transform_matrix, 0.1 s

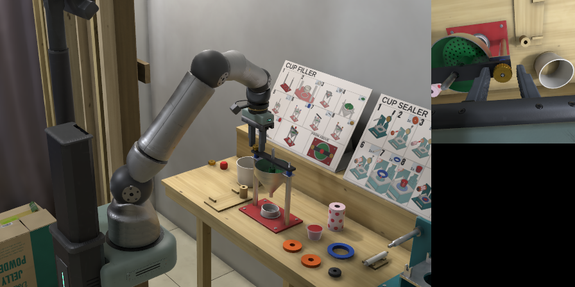R 545 69 232, 0 0 -100, 2 100 0, 40. Camera -679 -1346 1075, 55 73 -41, 80 -60 0
matrix: -1.000 0.024 0.001 0.545 0.024 1.000 -0.003 0.069 -0.001 -0.003 -1.000 0.232; gripper: 0.040

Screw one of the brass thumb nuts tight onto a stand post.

matrix: -1.000 0.025 0.001 0.545 0.025 1.000 -0.003 0.069 -0.001 -0.003 -1.000 0.231; gripper: 0.000
